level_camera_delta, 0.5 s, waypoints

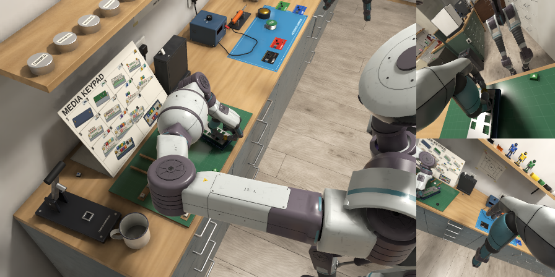R 485 692 1161, 0 100 0, -86 0 51, 119, tips 21 -14 152, 30 130 154, 6 130 155. L 74 1058 889, 1 100 1, -99 0 15, 3, tips 24 -42 133, 27 -74 135, 9 -56 79. Camera 1097, 1 77 64, 100 -1 0

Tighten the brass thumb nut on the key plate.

R501500500500500500500t500500500i500500500 L503500499499579501497t500495498i501504498m500500500
